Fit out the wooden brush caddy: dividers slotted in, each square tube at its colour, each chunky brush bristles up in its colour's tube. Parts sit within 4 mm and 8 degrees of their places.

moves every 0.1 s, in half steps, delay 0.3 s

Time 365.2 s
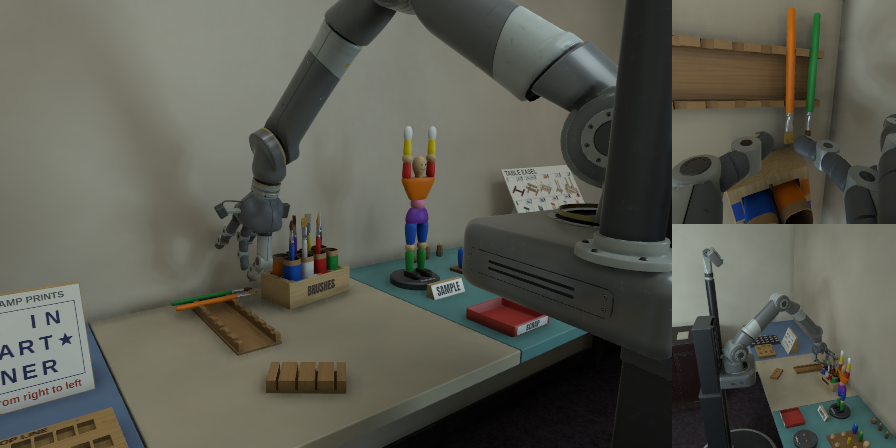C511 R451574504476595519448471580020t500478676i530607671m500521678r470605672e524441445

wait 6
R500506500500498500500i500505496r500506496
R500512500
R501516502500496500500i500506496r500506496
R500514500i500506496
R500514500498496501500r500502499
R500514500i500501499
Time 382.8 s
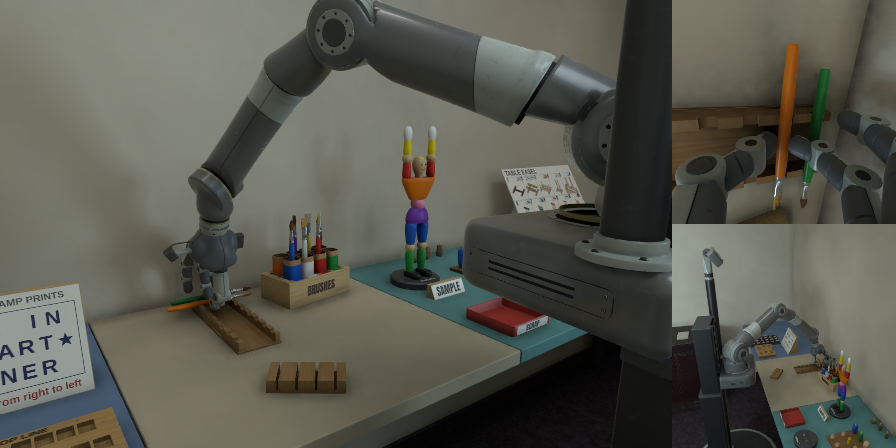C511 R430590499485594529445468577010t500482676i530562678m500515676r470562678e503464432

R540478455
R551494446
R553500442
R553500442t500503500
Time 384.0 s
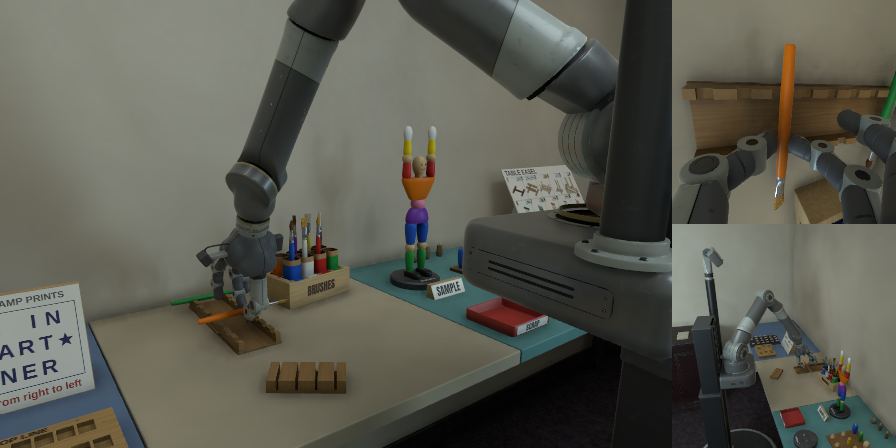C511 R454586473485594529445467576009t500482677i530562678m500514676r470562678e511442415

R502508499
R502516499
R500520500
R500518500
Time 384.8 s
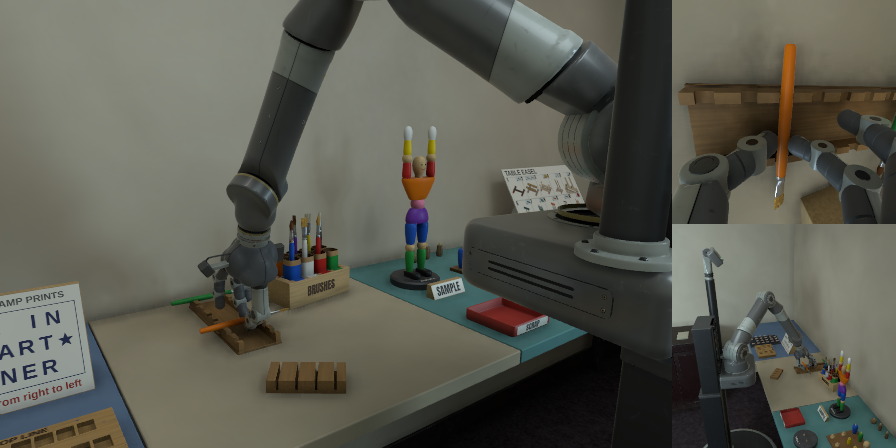C511 R454590473485594529445468577009t500482677i530562678m500514676r470562678e509444415

hold
Rt500498499
Rt500497499m500503500
Rt500497500m500504502
Rt500496500m500502501
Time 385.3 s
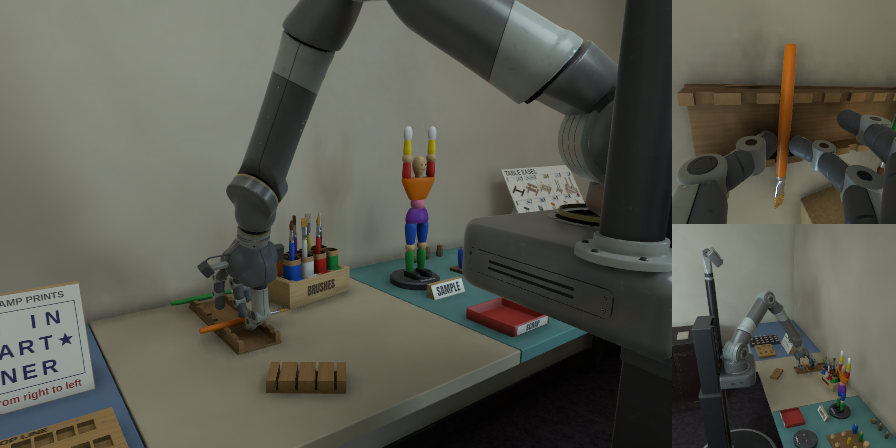C511 R454590473485594529445467577011t500481677i530562678m500516675r470562678e509445415

Rt500498500m500501501
Rt500497500m500501501
Rt500497500
hold
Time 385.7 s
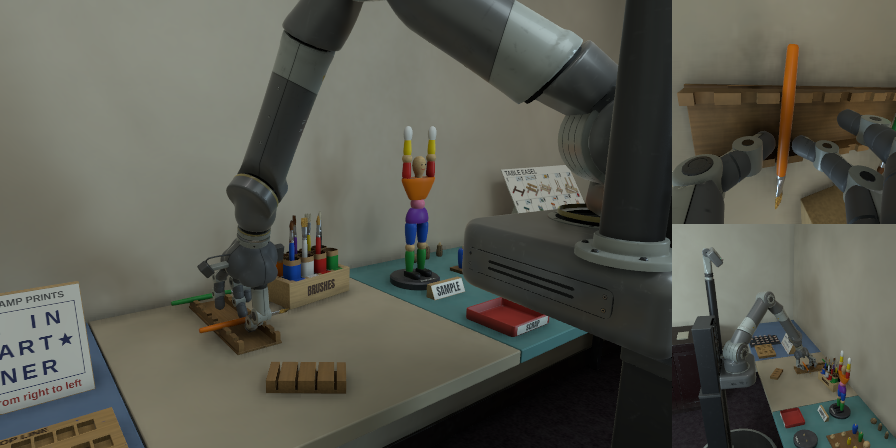C511 R454590473485594529445467577017t500478676i530562678m500519676r470562678e509445415

Rm500501501
Rt500498500
Rt500499500
hold
Rt500500501
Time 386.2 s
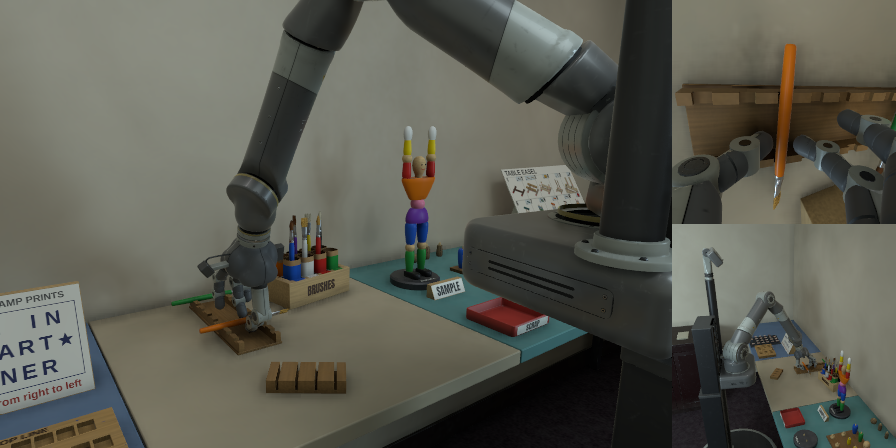C511 R454590473485594529445467577021t500476676i530562678m500520677r470562678e509445415

R502492496t500501501
R505474492t500502501
R496458500
R480448520t500501499
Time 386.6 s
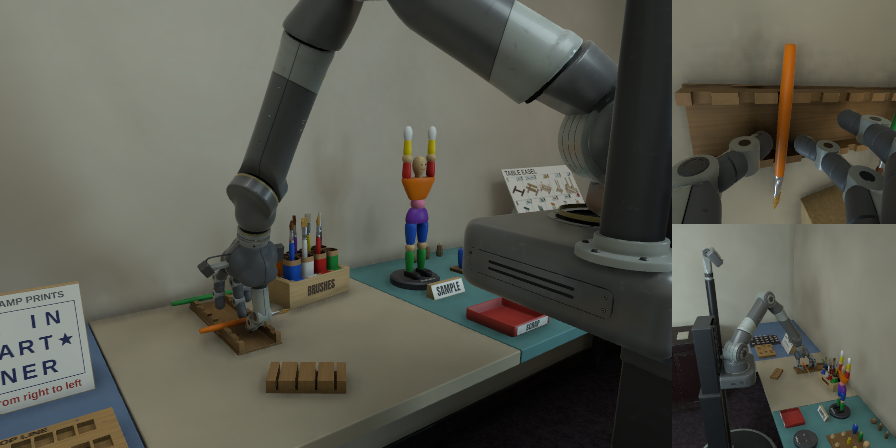C511 R454590473485594529445468577022t500476676i530562678m500521678r470562678e509445415

R463456543
R451472560
R444482569500502500500
R444486572
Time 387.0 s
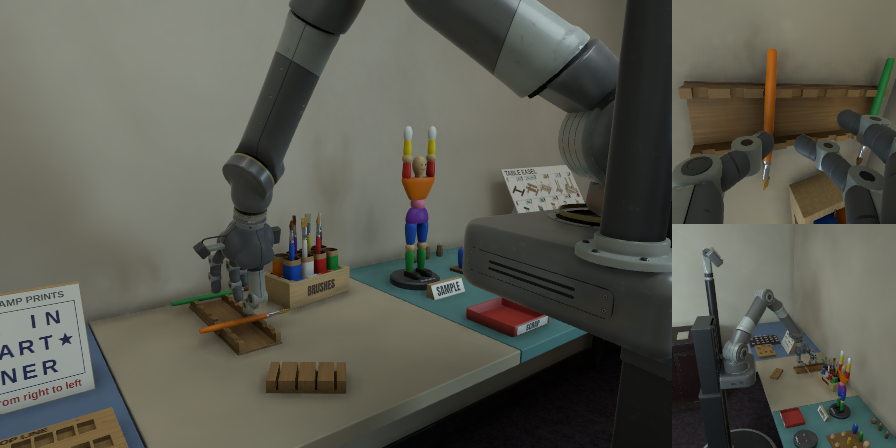C511 R451580475485594529445467577020t500478676i530562678m500521678r470562678e512440415

R444486569
R446484568
R452486559
R464490547
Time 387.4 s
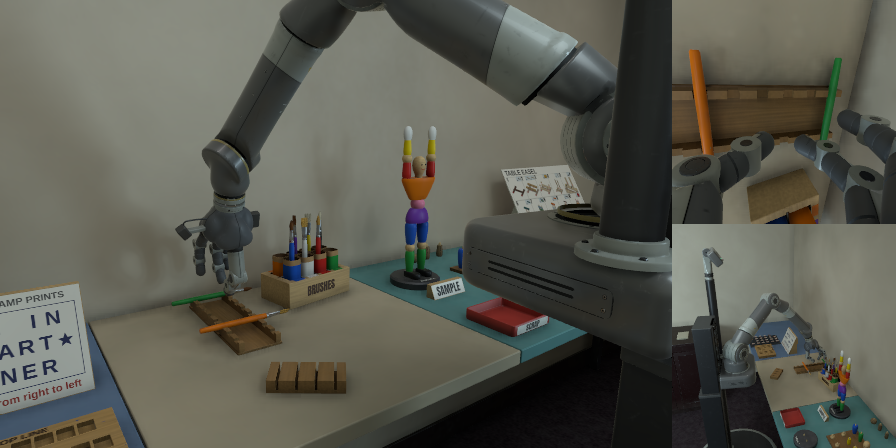C511 R441577488486595529445468577020t500478676i530562678m500521678r470562678e510446423

R478494528
R490496511
hold
hold
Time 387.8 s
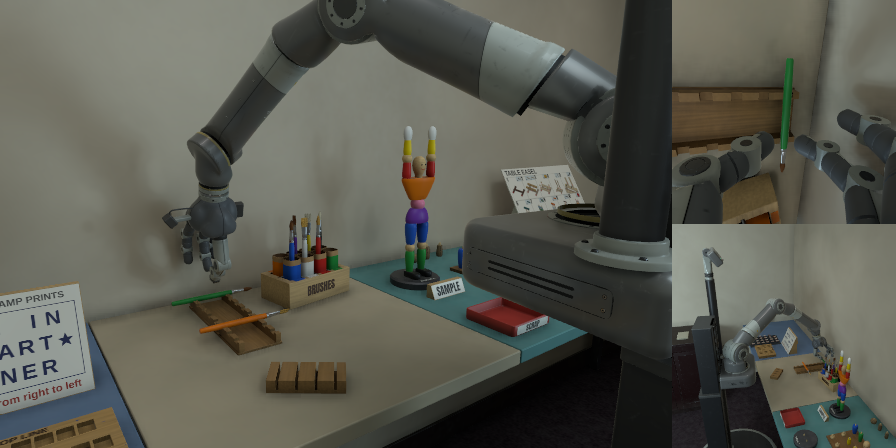C511 R430574502486595529445468577020t500478676i530562678m500521678r470562678e507455432

hold
Ri500495500r500495500
hold
Ri500495500r500495500
Ri500495500r500495500
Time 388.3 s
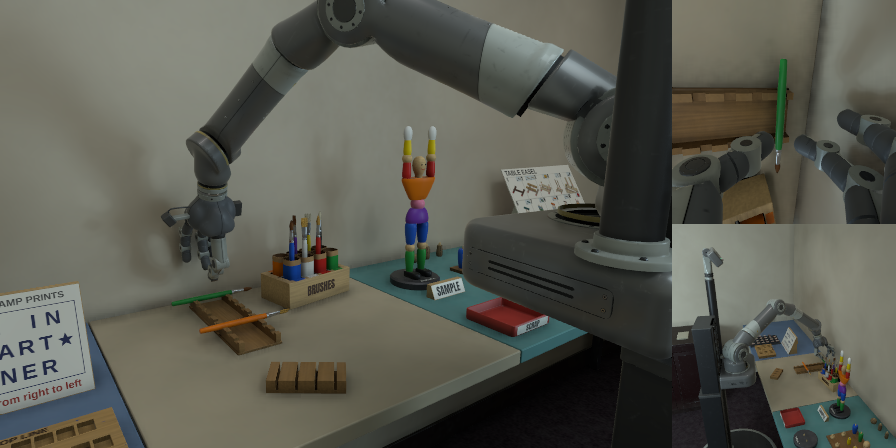C511 R429573503485594529445467577020t500478676i530562678m500521678r470562678e507456432

Ri500495500r500495500
Ri500495500r500495500
Ri500495500r500495500
Ri500495500r500495500
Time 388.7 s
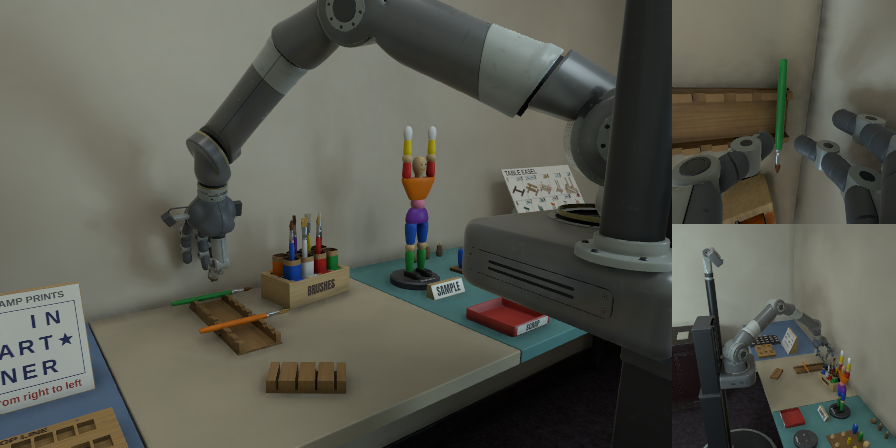C511 R429573503485594530445467577020t500478676i530557678m500521678r470557678e507456432

Ri500495500r500496500
Ri500496500r500496500
Ri500496500r500496500
Ri500496500r500496500
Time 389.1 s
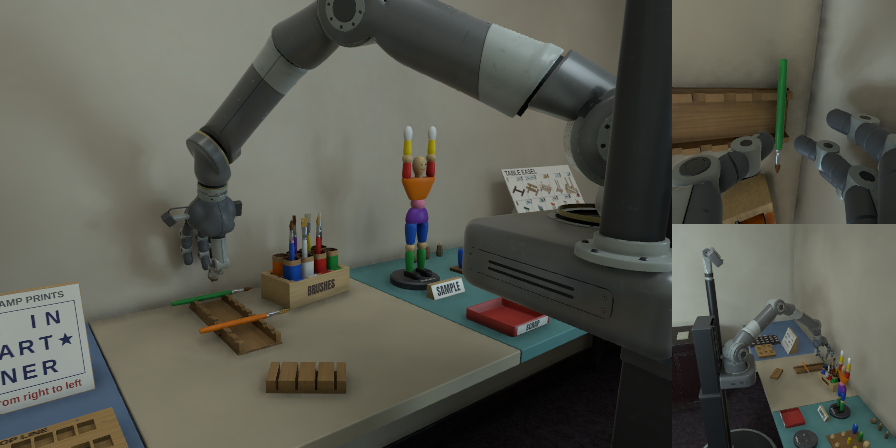C511 R429573503485594530445467577020t500478676i530551678m500521678r470551678e507456432

R500504500i500489500r500489500
R499518506i500489500r500489500
R496534509i500489500r500490500
R496542512500498500500i500490500r500490500
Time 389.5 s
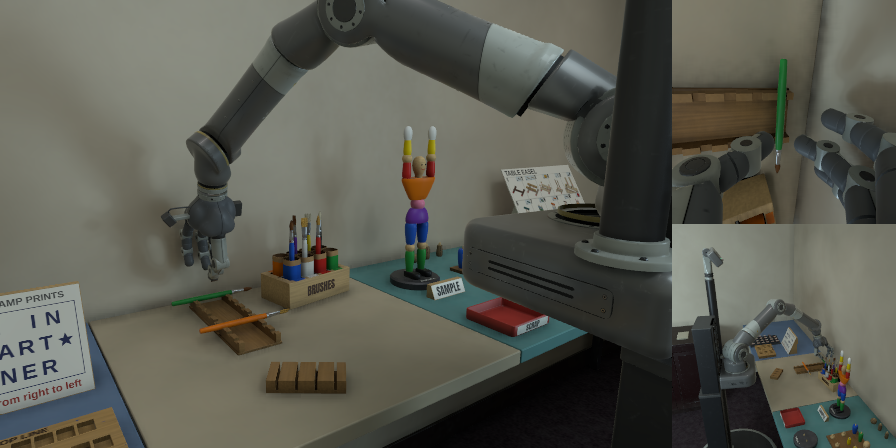C511 R429573503485594529445467577020t500478676i530546678m500521678r470546678e507456432

R496540509r500492500
R499522506
R498506501
hold
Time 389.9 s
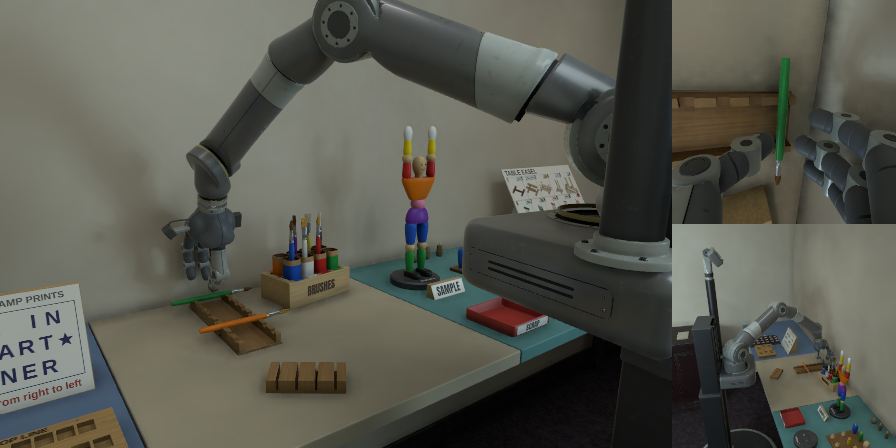C511 R428580504485594529445468577020t500478676i530533678m500521678r470534678e505461434

hold
hold
hold
hold
hold
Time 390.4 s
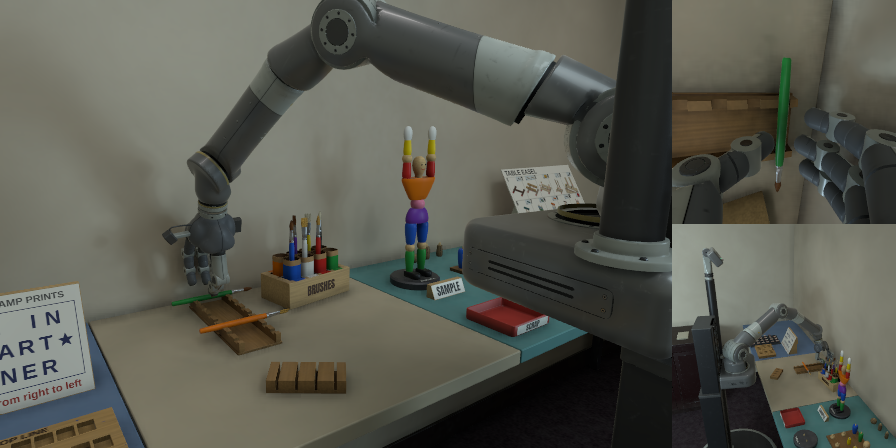C511 R428583505485594529445467577020t500478676i530529678m500521678r470529678e504463435

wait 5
R499508503
R499518506
R499524506500502500500
R499524506
R499520506500502500500
R500518507
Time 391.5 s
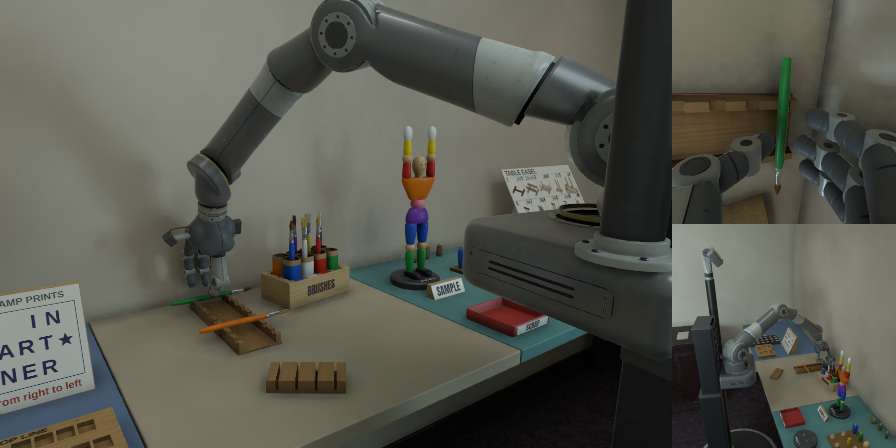C511 R428585506485594529445467577020t500478676i530529678m500521678r470529678e504465436

R500512504
hold
hold
Rt500503501m500498501
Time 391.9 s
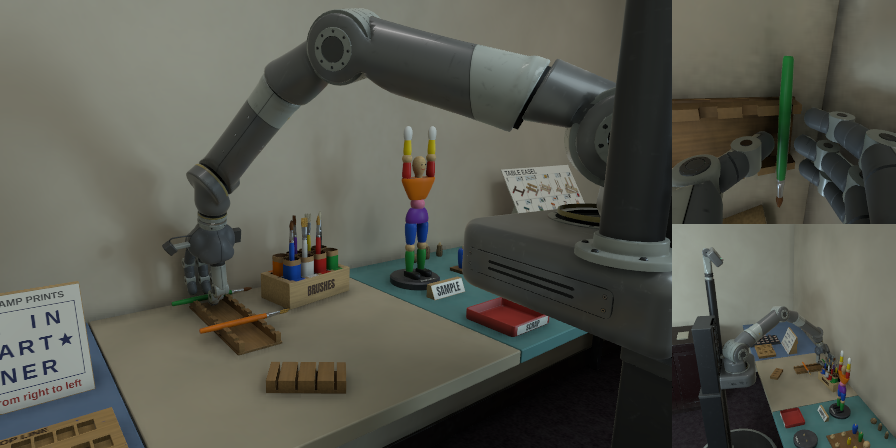C511 R427589507486594529446468577020t500478676i530529678m500521678r470529678e503469437

Rm500495499
hold
Rt500503500m500495498
Rt500503500m500496498
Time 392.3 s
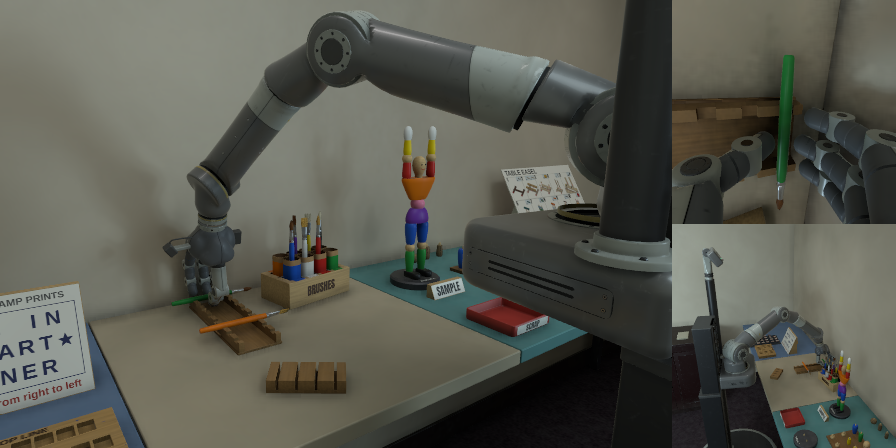C511 R427590507486594529446468577018t500479676i530529678m500520678r470529678e503469437

Rt500504500m500496498
Rm500496498
Rt500504499
Rt500505499m500496499
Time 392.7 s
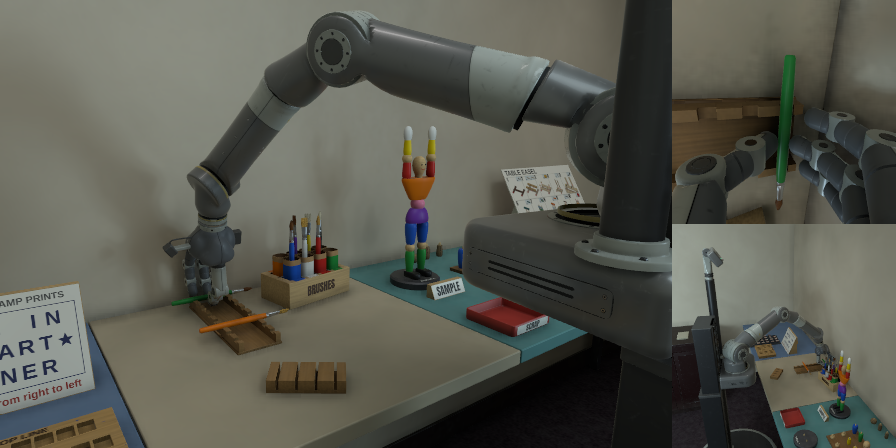C511 R427590507486594530446467577010t500482676i530529678m500515676r470529678e503469437

Rt500506498
Rt500507498
Rt500507497
R500498500
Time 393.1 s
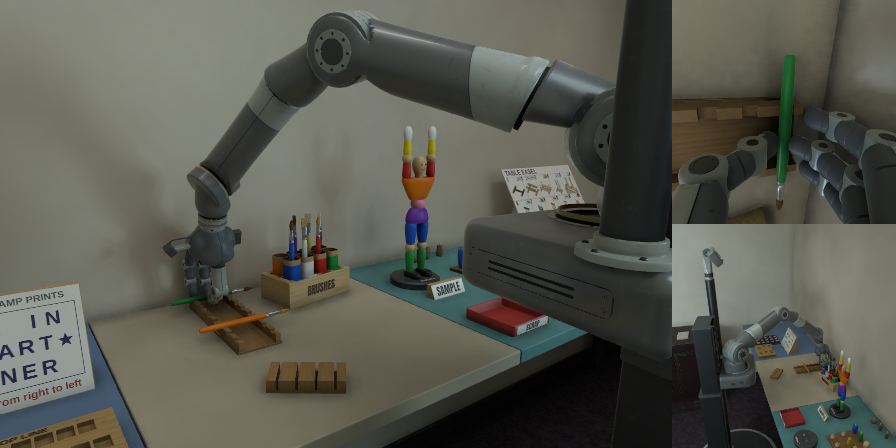C511 R427590507486594530446467577009t500483677i530529678m500515676r470529678e503469437

R502486499
R505474492
R518472476503500501500
R529478460
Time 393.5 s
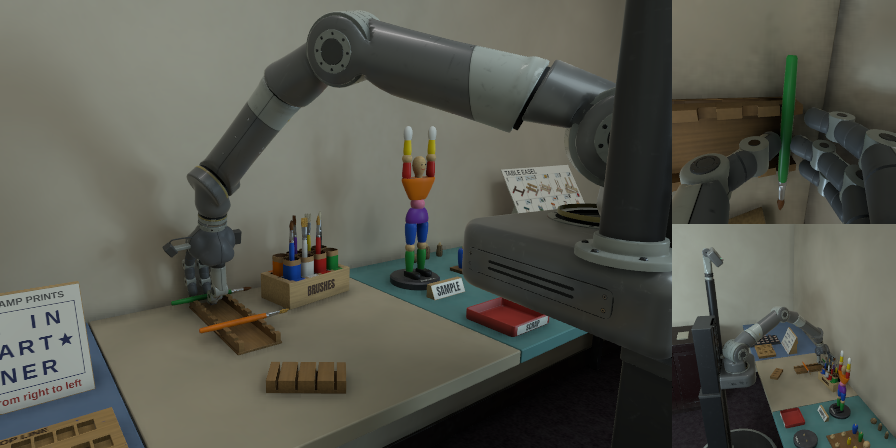C511 R427590507486594529446468577008t500485676i530529678m500516677r470529678e503469437

R534486450504502502500
R538494447506502506500
R538500445508500505500
R538500447507500503500
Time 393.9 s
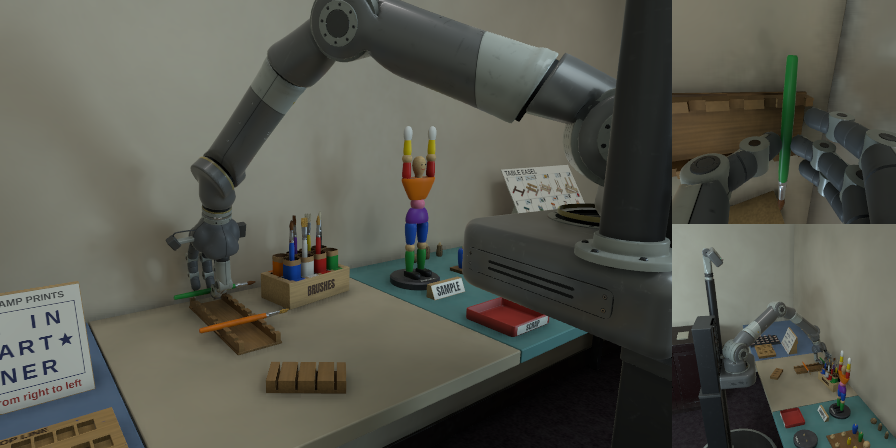C511 R432584501485594531446466577008t500486676i530529678m500517677r470529678e504461433

R533508455504502502500
R524514468
R513512482
hold
